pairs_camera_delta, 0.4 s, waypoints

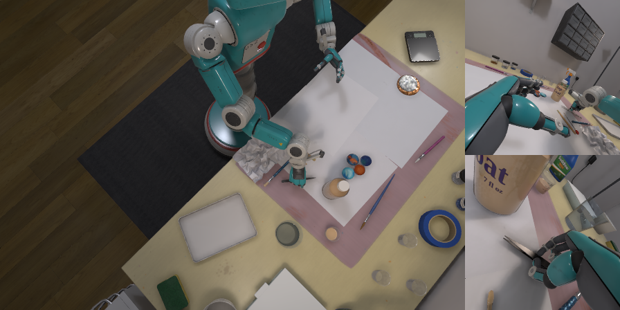R 227 84 966, 19 24 95, -5 97 -24, 1, tips 11 21 72, 12 35 73, 5 29 43, -6 27 39, -14 27 35. L 302 -259 926, -53 84 -14, -83 -47 32, 63, tips 10 8 81, 14 -69 82, 3 -70 83, -8 -70 80, -19 -69 68. Camera 970, -2 -24 -97

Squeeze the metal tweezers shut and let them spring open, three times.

R: position x=+0 y=+3 z=+10 grip=-1 thumb thumb_x=+1 thumb_y=+6 thumb_z=-2 index index_x=+1 index_y=-5 index_z=-3 middle middle_x=+0 middle_y=+0 middle_z=+1 ring ring_x=+0 ring_y=+0 ring_z=+0 little little_x=+0 little_y=+0 little_z=+0 | L: position x=+0 y=+0 z=+0
